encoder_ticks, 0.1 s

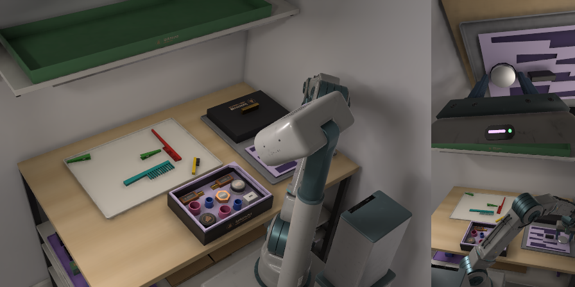R joints 61 36 14 89 -9 56 -42, 417 -437 29, 2 0 -100, 4 100 0, 66. Torso joints 354. Base. Camera -473 721 1145, 60 -49 -63, -61 -79 4
2738,2453,2207,3057,1946,2687,1571,66,354,0,0,2048

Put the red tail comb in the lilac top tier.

2730,2423,2211,3039,1955,2733,1577,66,355,0,0,2048
